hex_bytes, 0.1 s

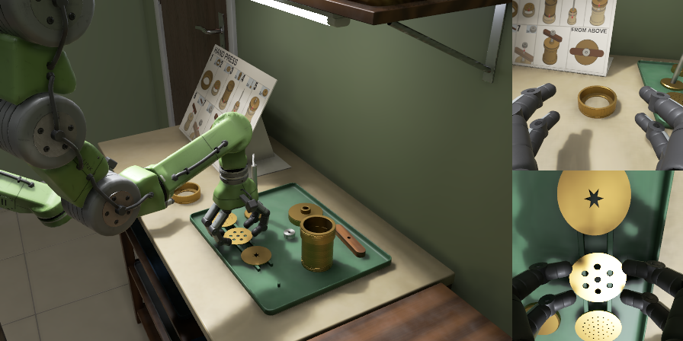R -63 671 944, 0 100 0, -88 0 -48, 49, tips 18 -33 131, 18 32 131, -18 32 131, -18 -32 131. L -264 621 1095, 76 20 62, 63 0 -77, 95, tips 18 55 146, 18 -56 147, -18 -55 147, -18 55 147. Base. Camera 683, -2 47 88, 100 3 0

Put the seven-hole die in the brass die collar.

800800800800800800BCA80082A7F78007BA7EC8007BA7EB8008467EB8008008008008008003EE800800800800800800800800800800800800800800800
